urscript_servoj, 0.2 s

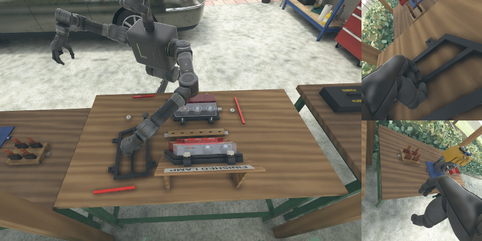R joints 140 79 -97 120 86 -90 48, 433 -357 207, -1 0 -100, 99 -14 -1, 55, tips 15 12 124, 23 81 125, 6 81 125, -10 41 66, -21 39 60. L joints 101 36 -97 48 124 -61 -54, 682 259 4, 0 0 -100, -54 84 0, 1, tips 18 -34 106, 19 -56 108, 7 -44 69, -10 -40 61, -21 -40 55. Torso joints 174. Base. Camera 962 675 783, -56 -29 -77, -45 89 -1
servoj([2.4509, 1.3813, -1.6897, 2.0991, 1.4959, -1.5766, 0.8304]) # right
rq_move(110) # right
set_thumb([0.015, 0.012, 0.124]) # right
set_index([0.023, 0.081, 0.125]) # right
set_middle([0.006, 0.081, 0.125]) # right
set_ring([-0.010, 0.041, 0.066]) # right
set_little([-0.021, 0.039, 0.060]) # right
servoj([1.7563, 0.6267, -1.6908, 0.8437, 2.1625, -1.0604, -0.9433]) # left
rq_move(253) # left
set_thumb([0.018, -0.034, 0.106]) # left
set_index([0.019, -0.056, 0.108]) # left
set_middle([0.007, -0.044, 0.069]) # left
set_ring([-0.010, -0.040, 0.061]) # left
set_little([-0.021, -0.040, 0.055]) # left
set_torso([0.174])
set_base([0.000, 0.000, 0.0000])

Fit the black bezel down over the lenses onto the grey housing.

servoj([2.4509, 1.3822, -1.6898, 2.1005, 1.4957, -1.5767, 0.8309]) # right
rq_move(111) # right
set_index([0.024, 0.082, 0.125]) # right
set_middle([0.006, 0.082, 0.125]) # right
servoj([1.8115, 0.6875, -1.6948, 0.9610, 2.1326, -1.0686, -0.8605]) # left
rq_move(255) # left
set_thumb([0.018, -0.040, 0.104]) # left
set_index([0.020, -0.049, 0.105]) # left
set_middle([0.007, -0.044, 0.066]) # left
set_ring([-0.010, -0.040, 0.058]) # left
set_little([-0.021, -0.040, 0.053]) # left
set_base([0.000, 0.000, -0.0001])
